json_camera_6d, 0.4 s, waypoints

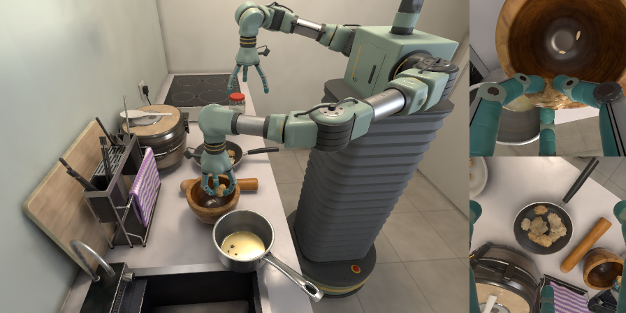R 48 -277 955, 0 79 61, 7 61 -79, 142, tips 0 -82 147, 71 41 147, -71 41 147. L -55 103 757, 0 83 56, -21 -55 81, 21, tips 0 16 146, 12 -6 145, -23 -14 146. Camera 689, 0 -79 -61
{"right": {"position": [0.048, -0.277, 0.955], "rotation": [0.998, -0.044, 0.050, 0.066, 0.608, -0.791], "gripper": 0.142, "thumb": [0.000, -0.082, 0.147], "index": [0.071, 0.041, 0.147], "middle": [-0.071, 0.041, 0.147]}, "left": {"position": [-0.055, 0.103, 0.757], "rotation": [-0.977, 0.119, -0.175, -0.212, -0.550, 0.808], "gripper": 0.021, "thumb": [0.000, 0.016, 0.146], "index": [0.012, -0.006, 0.145], "middle": [-0.023, -0.014, 0.146]}}

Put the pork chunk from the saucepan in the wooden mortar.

{"right": {"position": [0.047, -0.277, 0.956], "rotation": [0.998, -0.044, 0.050, 0.066, 0.607, -0.792], "gripper": 0.142, "thumb": [0.000, -0.082, 0.147], "index": [0.071, 0.041, 0.147], "middle": [-0.071, 0.041, 0.147]}, "left": {"position": [-0.075, 0.108, 0.793], "rotation": [-0.997, -0.041, 0.059, 0.071, -0.509, 0.858], "gripper": 0.006, "thumb": [0.000, 0.012, 0.144], "index": [0.008, -0.004, 0.143], "middle": [-0.018, -0.011, 0.144]}}
